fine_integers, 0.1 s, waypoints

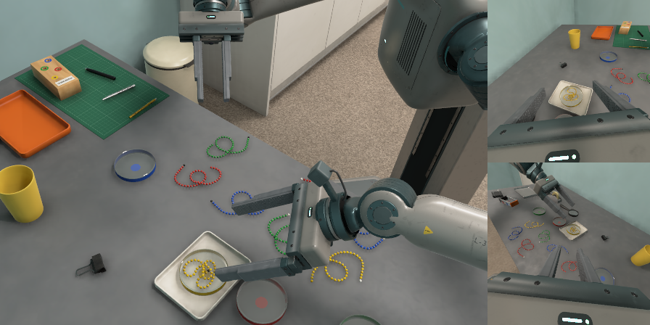R 565 110 194, 7 81 -59, 100 -9 0, 40. L 570 411 133, 78 -29 -56, -34 -94 0, 121. Camera 653 842 780, -14 -67 -73, -98 17 4
56530,11021,19402,-17395,-15896,-8863,3957,56975,41149,13334,25987,-4594,13733,12051

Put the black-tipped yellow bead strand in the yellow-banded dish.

done
